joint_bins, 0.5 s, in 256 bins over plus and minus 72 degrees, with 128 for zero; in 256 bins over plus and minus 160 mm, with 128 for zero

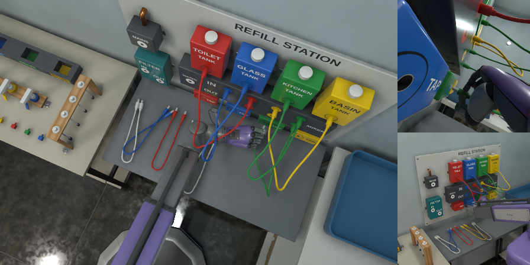R joints 9 67 189 -101 -76 127, 710 -322 889, 24 -81 -53, -8 -57 82, 0, tips 20 36 105, 19 57 103, 7 32 69, -8 29 64, -17 31 56. Torso joints 667. Base. Camera 377 -174 2017, 25 6 -97, 23 -97 -1

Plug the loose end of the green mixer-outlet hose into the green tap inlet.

128 130 134 129 131 121 0 128 128 128 128 128 128 128 128 128 128 128 128 128 128 128 128 128 128 128
